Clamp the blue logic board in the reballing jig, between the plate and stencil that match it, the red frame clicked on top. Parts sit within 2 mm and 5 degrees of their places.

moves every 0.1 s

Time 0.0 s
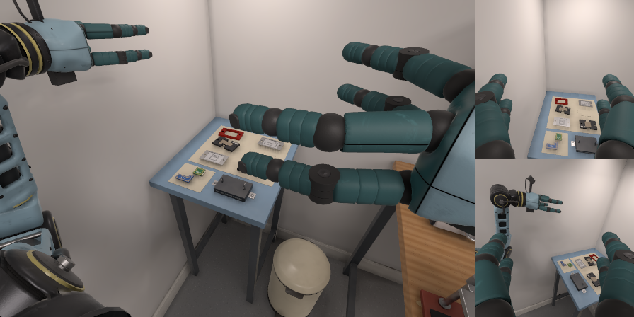C540 R515521290432510573572490568112t519434631i519566631m481566631r481434631e603571243 L445526361530514594595499469112t519566631i519434631m481434631r481566631e410591302

R500500498 L500499498
B503501495
B512505482
B524510464
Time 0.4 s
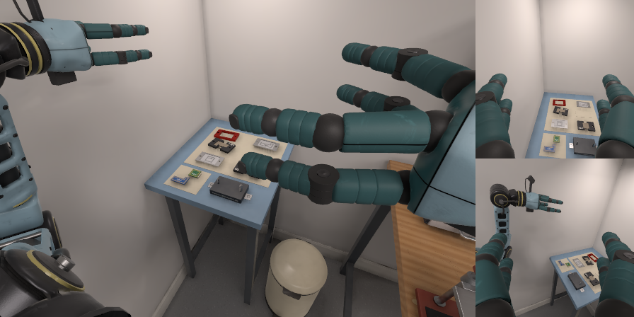C539 R515520290433510573572490568112t519434631i519566631m481566631r481434631e604572245 L445525361531513594595499469112t519566631i519434631m481434631r481566631e409592302

B534514448
R503501506 B541516437
B545517432
B545517432
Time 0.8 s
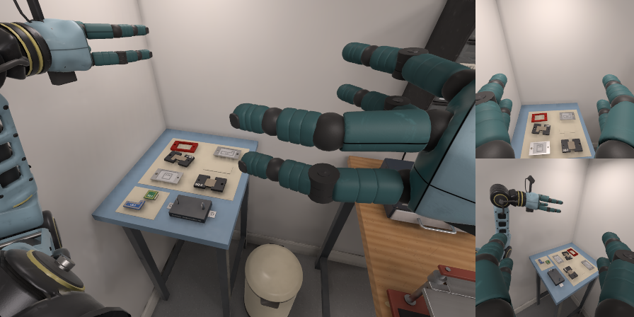C540 R515521290433510573572490568112t519434631i519566631m481566631r481434631e603571243 L445526361530514594595499469112t519566631i519434631m481434631r481566631e408591297

B541516438
B533513450
B522509466
B510504484
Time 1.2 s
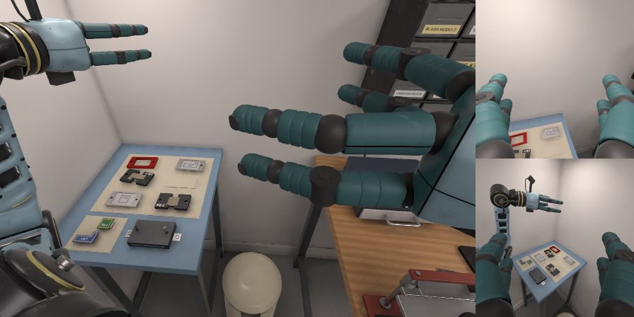C540 R515521289432510573572491568112t519434631i519566631m481566631r481434631e603571241 L445526360530514594595499469112t519566631i519434631m481434631r481566631e409591299

hold
hold
hold
hold
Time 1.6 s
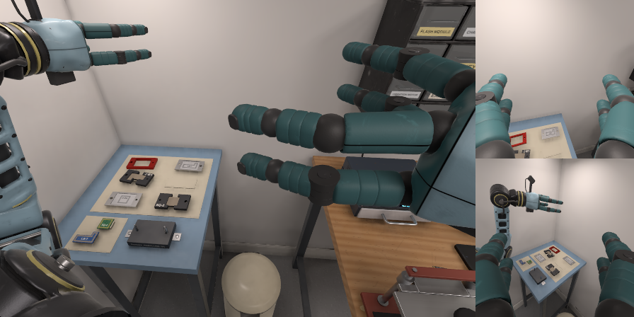C540 R515520290432510573572490568112t519434631i519566631m481566631r481434631e604571244 L445525361530514594595499469112t519566631i519434631m481434631r481566631e410591303

hold
hold
hold
hold
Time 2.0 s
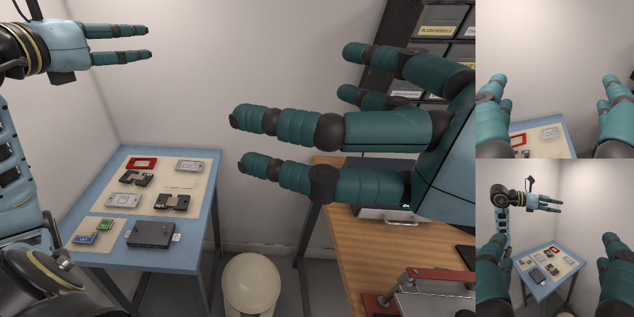C540 R515521290432510573572490568112t519434631i519566631m481566631r481434631e603571243 L445526361530514594595499469112t519566631i519434631m481434631r481566631e410591302

hold
hold
hold
hold
hold
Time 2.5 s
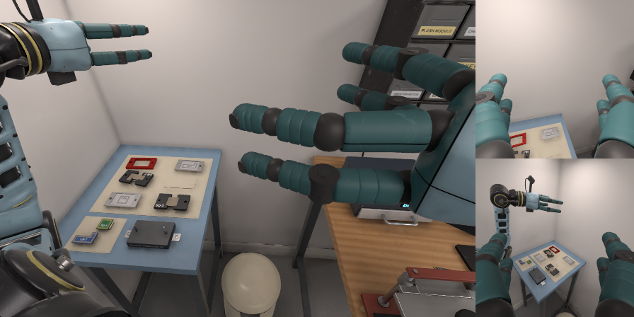C540 R515521290432510573572490568112t519434631i519566631m481566631r481434631e603571243 L445526361530514594595499469112t519566631i519434631m481434631r481566631e410591302

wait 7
L501498499
L504497500501501498500
L509495502502503496500
L515492504502506494500e500499501
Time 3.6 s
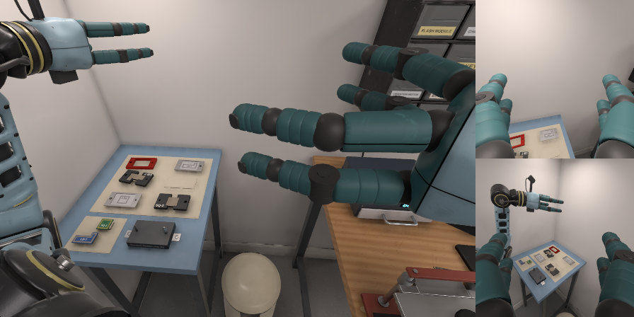C540 R515521290432510573572490568112t519434631i519566631m481566631r481434631e603571243 L446525361532513594595497468112t519566631i519434631m481434631r481566631e410591302

L521489507503508491500e498497501
L526487509503510489500e498496501
L531485510503512485500e499497502
L535483511503514482500e499496502
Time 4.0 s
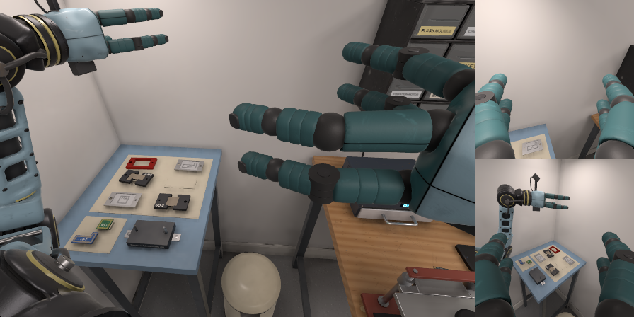C540 R515521290432510573572490568112t519434631i519566631m481566631r481434631e603571243 L454521365542506590590487459112t519566631i519434631m481434631r481566631e410590303

L540481511503517479500e499496503
L543481511502519476500e499495503
L544480511500520473500e499495503
L544481511498522469500e499494503
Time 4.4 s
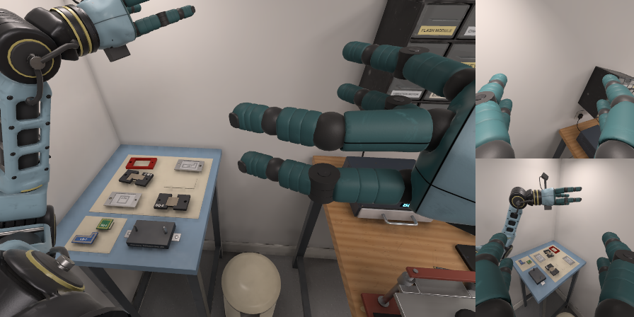C540 R515520290433510573572490568112t519434631i519566631m481566631r481434631e603571243 L468514369559491580574466442112t519566631i519434631m481434631r481566631e409587304

L542482512496523466500e499494503
L538484513494524463500e499494503
L532486515491524460500e499494504
L524490517489524457500e498493503
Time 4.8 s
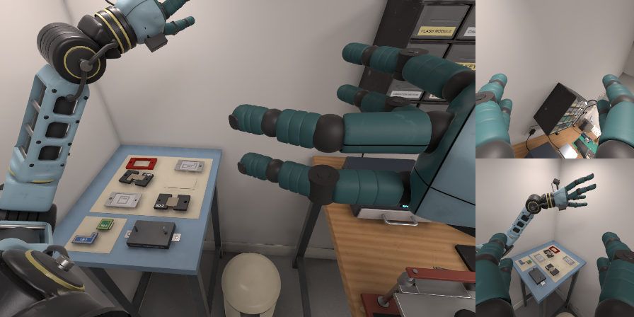C540 R515521290433510573572490568112t519434631i519566631m481566631r481434631e603571243 L482509374570469564536438430112t519566631i519434631m481434631r481566631e408585305

L516495520488524455500e498493503
L505501524487523453500e498492503
L494508528486521452500e498491503
L481516532486519451500e497490503
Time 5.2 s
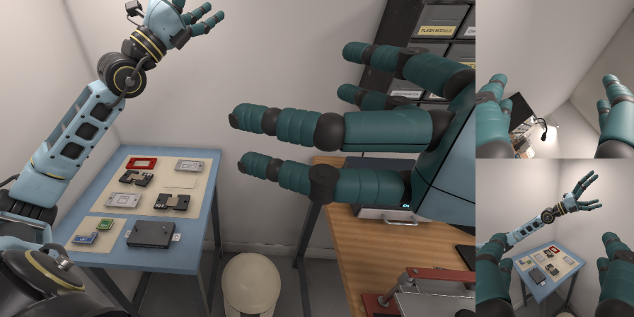C540 R515520290433510573572490568112t519434631i519566631m481566631r481434631e603571243 L485507381562442552480424439112t519566631i519434631m481434631r481566631e407582306

L468525534488516451500e497490503
L454535533490514451500e497491502
L441551536488511450500e497490502
L435577549477508452500e495486501
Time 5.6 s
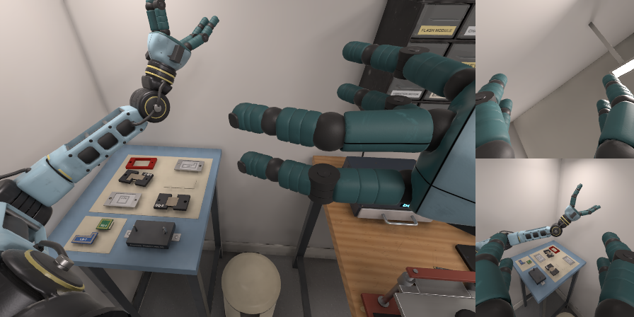C540 R515520290432510573572490568112t519434631i519566631m481566631r481434631e603571243 L471518393532422553430443457112t519566631i519434631m481434631r481566631e406578307

L443599563460505460500e494484501
L458615567446505470500e494482501
L472623558439506477500e493483499
L478627540438507478500e493481499
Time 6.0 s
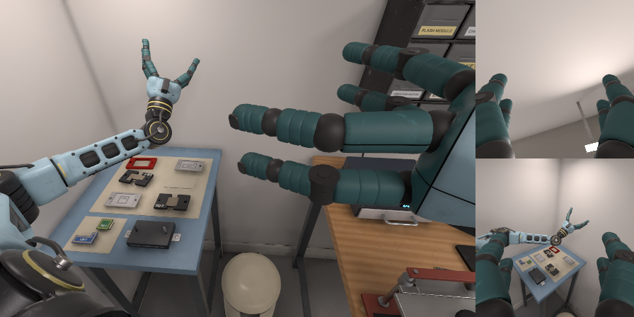C540 R515521290432510573572490568112t519434631i519566631m481566631r481434631e603571243 L455554416510451587409461488112t519566631i519434631m481434631r481566631e404572307

L476624522440505473500e493479499
L469611508445500464500e493480498
L461592498452492453500e494481498
L455573492459482443500e495483498
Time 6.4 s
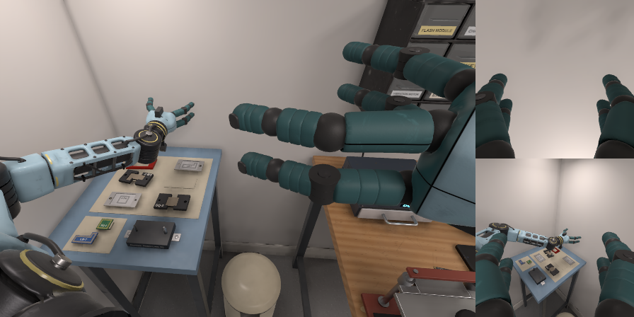C540 R515520290432510573572490568112t519434631i519566631m481566631r481434631e603571243 L445594422505510599400499505112t519566631i519434631m481434631r481566631e401566306

L452557488466472437500e496483499
L454547484470465435500
L457541480474461437500
L463536477477459439500
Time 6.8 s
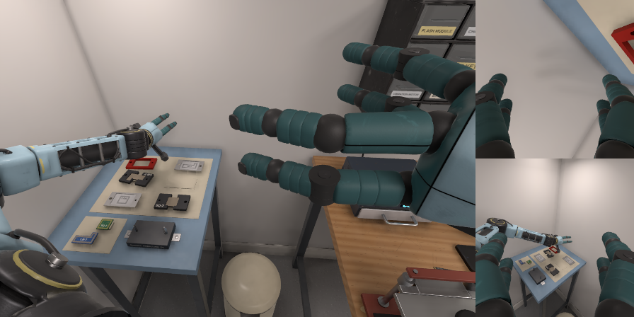C540 R515521290432510573572490568112t519434631i519566631m481566631r481434631e603571243 L429614418493547588430561462112t519566631i519434631m481434631r481566631e400560305

L468531475480457443500
L474525475482457446500
L479520475484457449500
L484516476486458453500
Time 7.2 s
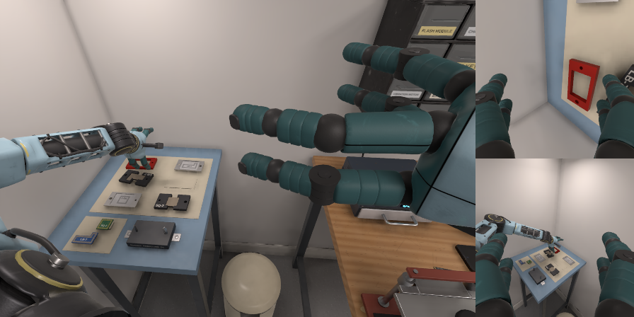C540 R515521290432510573572490568112t519434631i519566631m481566631r481434631e604571243 L419624410492570571504571430112t519566631i519434631m481434631r481566631e399556304

Re500501500 L487512477487460456500e497494495
L491508480488462460500
L493504483490464463500
L495502485491467468500
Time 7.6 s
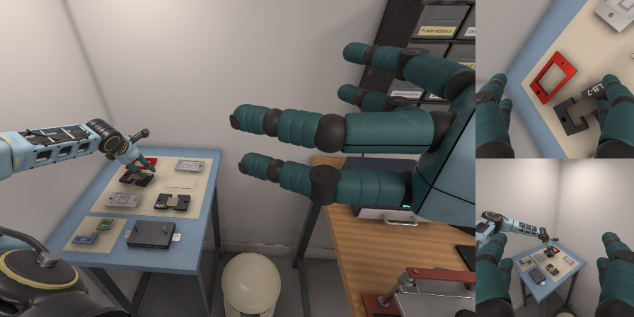C540 R515521290432510573572490568112t519434631i519566631m481566631r481434631e604571243 L415628403500582558565544438112t519566631i519434631m481434631r481566631e397553302

L496500487492471472500
L498498489493475475500
L499497491494478479500
L499497493495482482500
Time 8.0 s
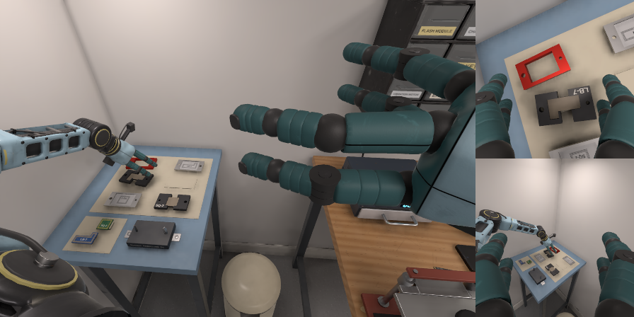C540 R515521290432510573572490568112t519434631i519566631m481566631r481434631e604571243 L414628399508585552591515461112t519566631i519434631m481434631r481566631e397551301

L500498495496486486500
L499498496497490490500
L500498497
hold
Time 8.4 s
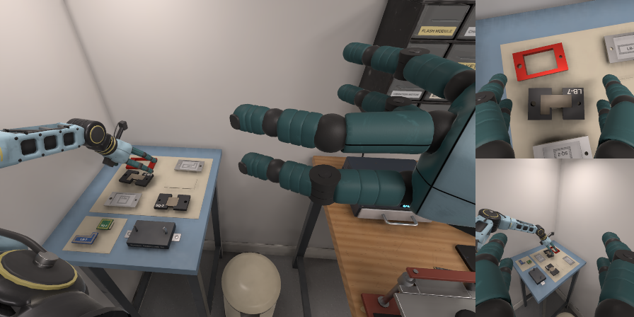C540 R515521290432510573572490568112t519434631i519566631m481566631r481434631e604571243 L414628398513586550597500474112t519566631i519434631m481434631r481566631e396550300

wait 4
L500498498
hold
hold
L500498498
hold
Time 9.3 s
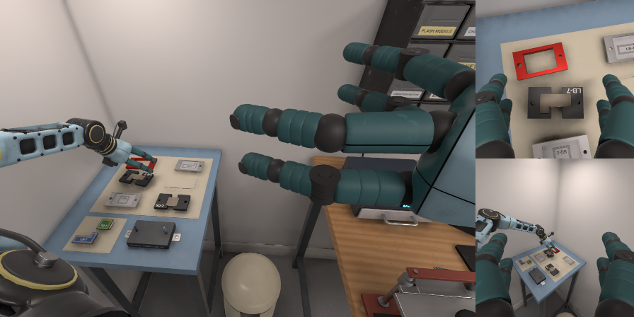C540 R515521290432510573572490568112t519434631i519566631m481566631r481434631e604571243 L414627398513586549597500474112t519566631i519434631m481434631r481566631e396550300

hold
hold
L501505498500499500500
L501511498
L502521497501499500500
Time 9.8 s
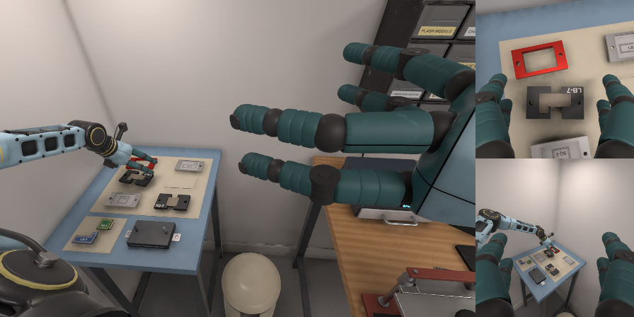C540 R515521290432510573572490568112t519434631i519566631m481566631r481434631e604571243 L414630398513586549597500475112t519566631i519434631m481434631r481566631e396551301

L501526497
L501525497
L501519498
L501511499
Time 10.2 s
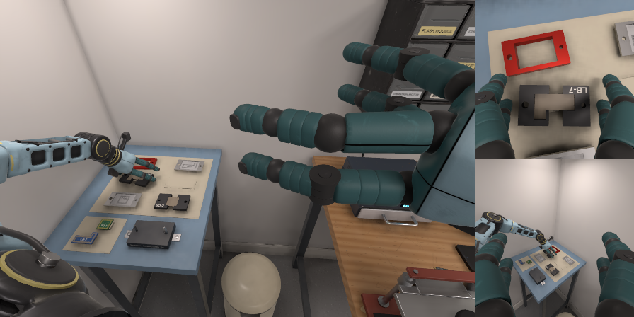C540 R515521290432510573572490568112t519434631i519566631m481566631r481434631e604571243 L414638397513586550597500475112t519566631i519434631m481434631r481566631e397554302

hold
hold
Lt500494500i500506500m500506500r500494500
L500499498t500492501i500505501m500505501r500495501
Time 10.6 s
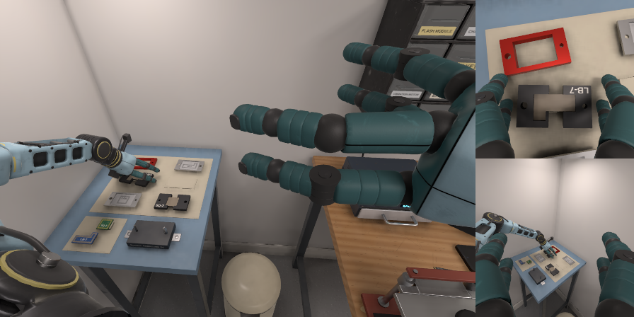C540 R515521290432510573572490568112t519434631i519566631m481566631r481434631e604571243 L414639397513586550597500475110t519563631i519436631m481436631r481564631e397555302

Lt500495502i500508503m500508503r500492503
Lt500496500i500504500m500504500r500496500
hold
Lt500499498i500500498m500500498r500500498
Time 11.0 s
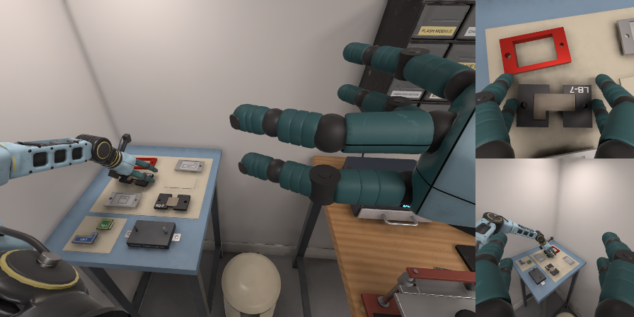C540 R515521290432510573572490568112t519434631i519566631m481566631r481434631e604571243 L414639397513586550597500475099t519557632i519442632m481442632r481558632e397555302

Lt500498499i500502499m500502499r500498499
Lt500497499i500503499m500503499r500497499
Lt500497500i500504500m500504500r500496500
Lt500497501i500505501m500505501r500495501
L501498499t500494501i500510502m500511502r500489502
L501494499t500499500i500501500m500503500r500497500
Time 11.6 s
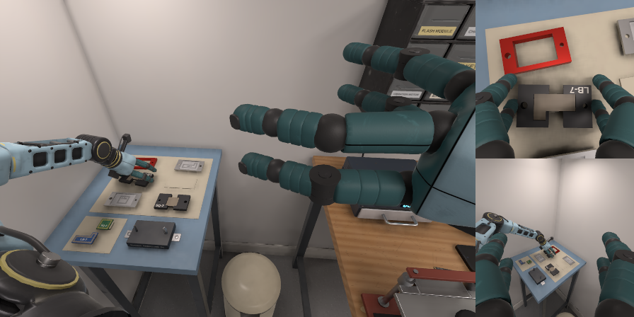C540 R515521290432510573572490568112t519434631i519566631m481566631r481434631e604571243 L414639397513586550597500475089t519553632i519447632m481444631r481556631e397555302

L501490499t500501499m500503500r500497500
L500487499
L500486498t500502500m500504500r500496500
Lm500505500r500495500
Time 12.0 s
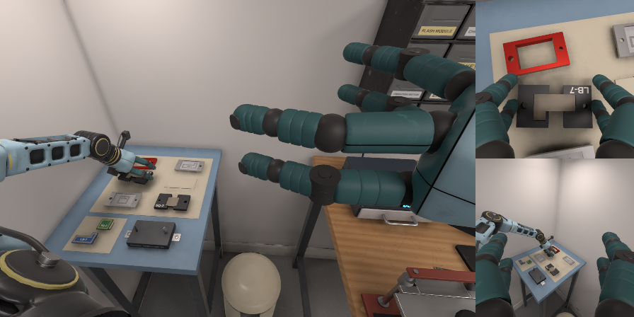C540 R515521290432510573572490568112t519434631i519566631m481566631r481434631e604571243 L414635397512586550597500475091t519554631i519447632m481443631r481557630e397553302

Lm500505501r500495501
L500497499m500506501r500494501
hold
L500498499
Lm500507502r500493502
hold
L501496499m500508502r500492502
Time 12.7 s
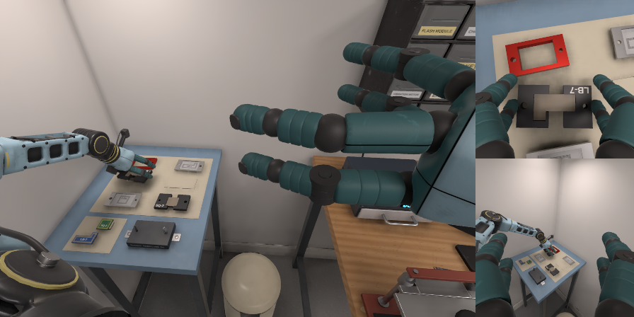C540 R515521290432510573572490568112t519434631i519566631m481566631r481434631e604571243 L414634397513586550597500475092t519554631i519447631m481444631r481556631e397553301

L501492498
L502485496500504500500r500491502
L505478490500512500500m500509501r500491501
L510476483500525500500
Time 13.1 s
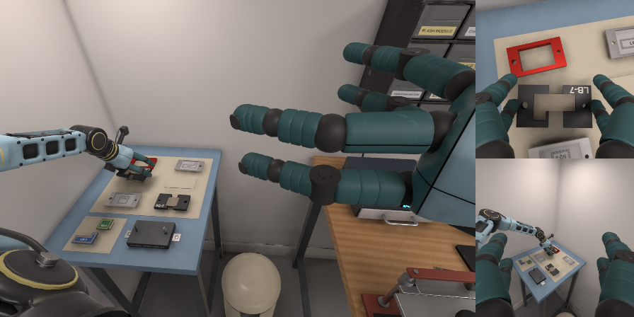C540 R515521290432510573572490568112t519434631i519566631m481566631r481434631e604571243 L415631396515586550596500471092t519554631i519446631m481444631r481556631e396550300

L515481475500537500500m500510501r500490501
L518489469500547500500
L521495464500553499500
L522497462500556499500m500511502r500489502
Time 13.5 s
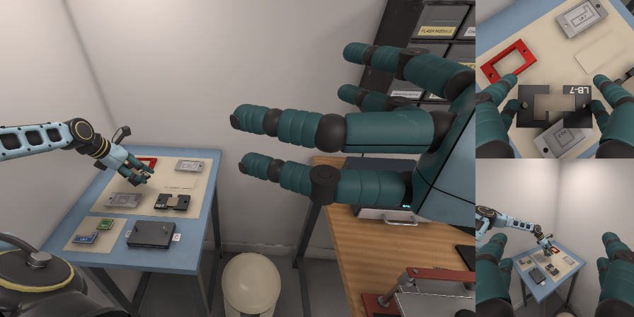C540 R515521290432510573572490568112t519434631i519566631m481566631r481434631e604571243 L421626387535586537572501430092t519554631i519446631m481444631r481556631e394547297

L522498461500557499500
L522498461500558499500
L521499461500558499500m500512502r500488502
L520499460500558499500
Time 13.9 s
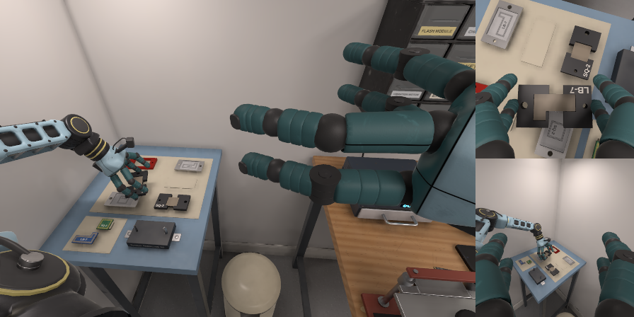C540 R515521290432510573572490568112t519434631i519566631m481566631r481434631e604571243 L428626374551586508514501401092t519554631i519446631m481444631r481556631e395550298

L519499460500558499500
L518499460500558500500m500513502r500487502
L518499460499558500500
L517499461499557500500
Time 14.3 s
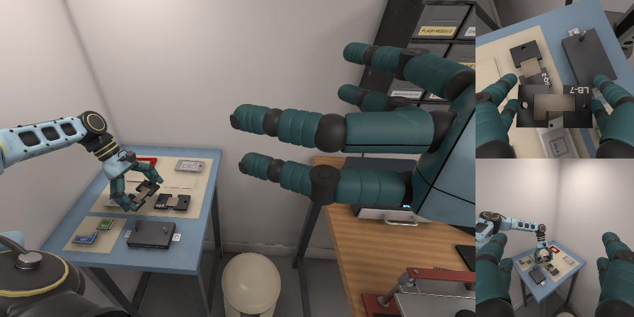C540 R515521290433510573572490568112t519434631i519566631m481566631r481434631e604571243 L434626360546585475450501414092t519554631i519446631m481444631r481556631e397554302

L517499461499557500500m500514501r500486501
L516499462500557500500
L515499464500555500500
L513499468500550501500r500485502
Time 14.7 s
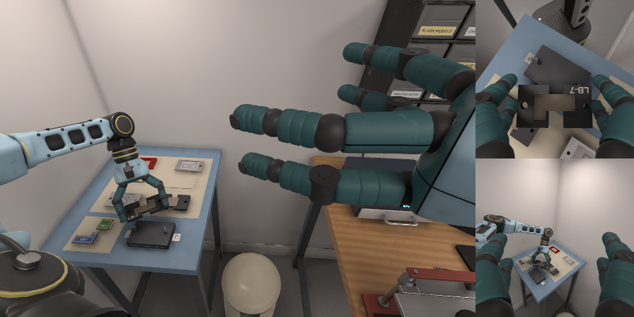C540 R515521290432510573572490568112t519434631i519566631m481566631r481434631e604571243 L439626347521585452407501462092t519554631i519446631m481444631r481556631e399557305

L512500472499543501500m500515502
L509501479499533501500
L506504486499521500500r500484502
L503505492500511500500m500516502
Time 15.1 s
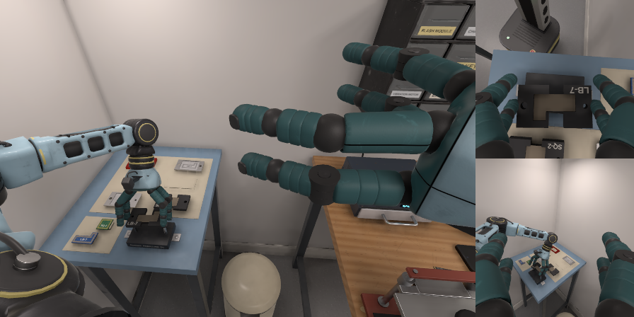C540 R515521290432510573572490568112t519434631i519566631m481566631r481434631e603571243 L441626339498585448400501504092t519554631i519446631m481444631r481556631e401559307

L501504496
hold
Lm500517502r500483502
hold
hold
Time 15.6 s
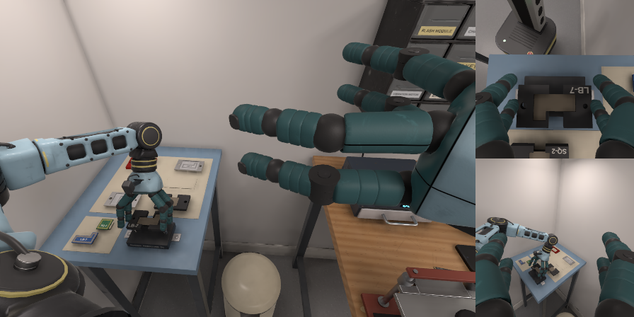C540 R515521290432510573572490568112t519434631i519566631m481566631r481434631e603571243 L441627339497585448400501508092t519554631i519446631m481445631r481556631e401560307

L500501493r500482502
L500503489m500518502r500482501
L500505489
L500507494r500481501
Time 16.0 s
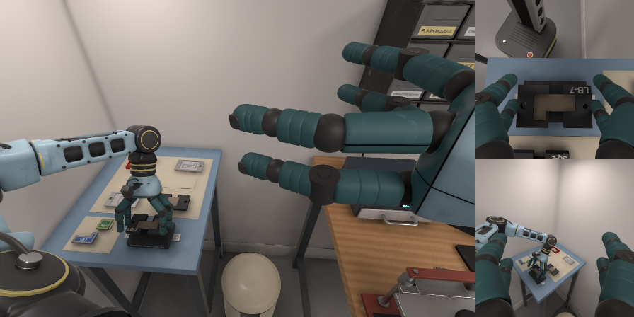C540 R515521290432510573572490568112t519434631i519566631m481566631r481434631e603571243 L441629336497585448400501508092t519554631i519446631m481444631r481555631e400559306

L500513497m500519502
L500517499t500502500i500498500m500517503r500483502
L500517499
L500512499500500500500t500506500i500493500m500512504r500488504
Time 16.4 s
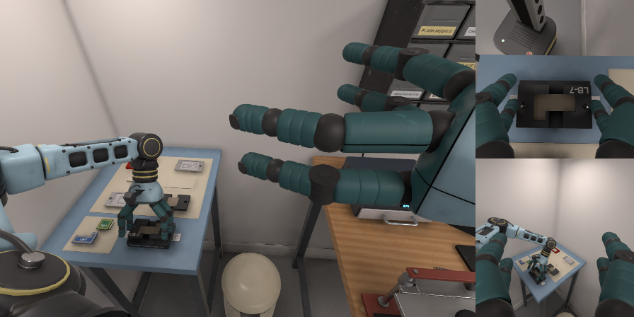C540 R515521290432510573572490568112t519434631i519566631m481566631r481434631e603571243 L441634336497585448400501508095t519556631i519445631m481444631r481555631e401560306

Lt500510500i500489500m500505505r500496506
L501502498m500503505r500498505
Lm500502504r500499504
Lm500500502r500500502
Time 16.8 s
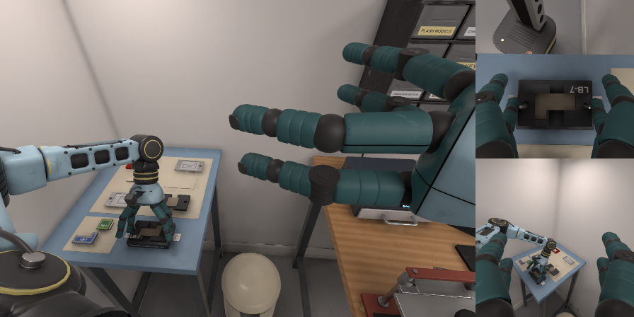C540 R515521290432510573572490568112t519434631i519566631m481566631r481434631e603571243 L441635336496585448400500508112t519566631i519435631m481443635r481558635e401561307

Lm500498500r500501501
Lm500497499r500501500
Lm500496498r500502499
Lm500496498r500502498
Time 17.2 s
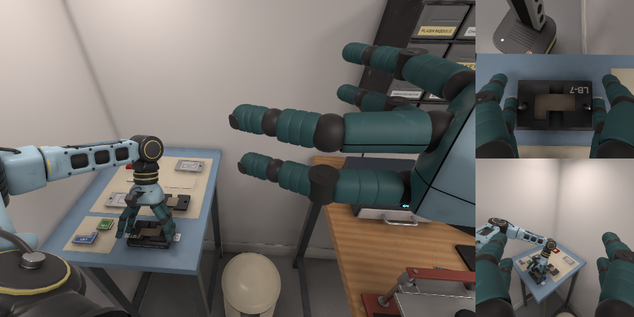C540 R515521290432510573572490568112t519434631i519566631m481566631r481434631e603571243 L441635336496585448400501508112t519566631i519434631m481439634r481561634e401561307

Lm500495498r500503498
Lm500496497r500503497
Lm500496498r500503498
Lr500503498
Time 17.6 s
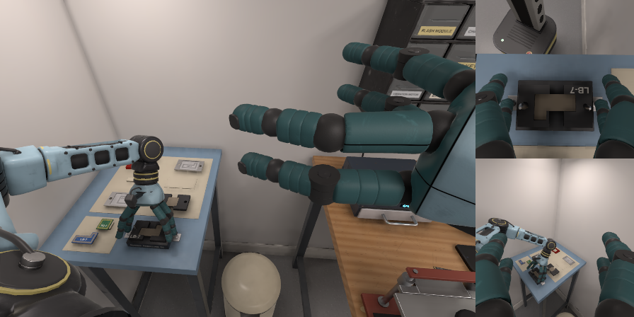C540 R515521290432510573572490568112t519434631i519566631m481566631r481434631e603571243 L441635336497585448400501508112t519566631i519434631m481435632r481564632e401561307

L500496499r500502499
L500491499
L497482499500503500500t500488500i500512500m500512500r500488500
L491472498500508501500
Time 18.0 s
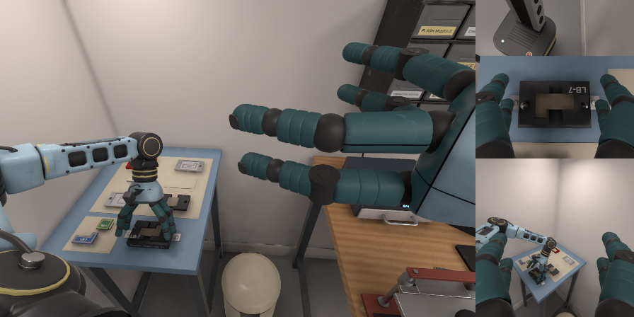C540 R515521290432510573572490568112t519434631i519566631m481566631r481434631e603571243 L441632336496585448400501509105t519560632i519439632m481439632r481561632e401560306

L474472496500523501500t500489499r500489499
L451482494500542500500t500490499i500509499m500509499r500490499
L431495494500559500500t500489498i500510499m500510499r500489499e485478480
L420502495500569501500t500488492i500511497m500510498r500488493e482472471
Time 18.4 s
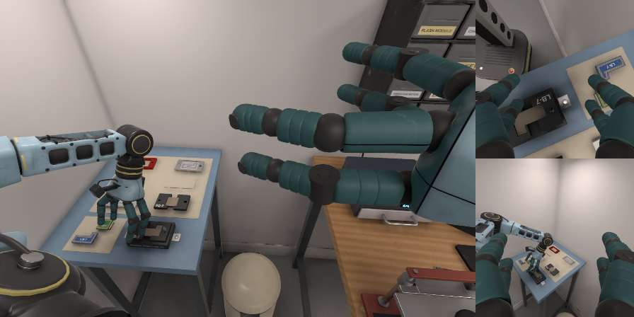C540 R515520290432510573572490568112t519434631i519566631m481566631r481434631e603571243 L424627335472586456416501555078t519546630i519451631m481451631r481548631e397554302

L418504497501572501500t500485486i500511491m500511492r500487488e481464462
L420504498500573501500t500484484i500515485m500514486r500483483e482457454
L430506498500567501500t500487487i500515483m500516483r500486485
L443511499500556501500t500491491i500513487m500513486r500489489
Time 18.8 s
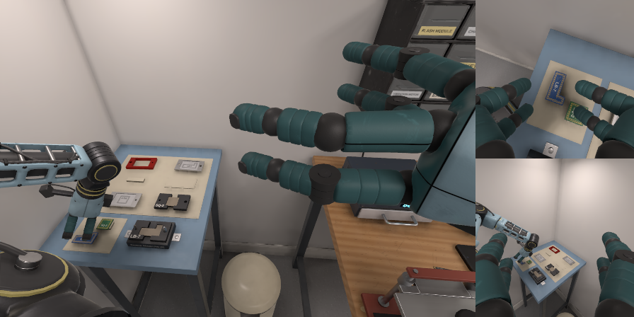C540 R515520290432510573572490568112t519434631i519566631m481566631r481434631e604571243 L398629336449586490482500598043t519528613i519468617m481468618r481530615e391541289

L462515499500539501500t500492495i500509491m500509490r500491493
L479517499500522500500t500492497i500508494m500508493r500492496
L492514499t500498499i500508497m500508496r500493498
Lt500497499i500502498m500505498r500497499
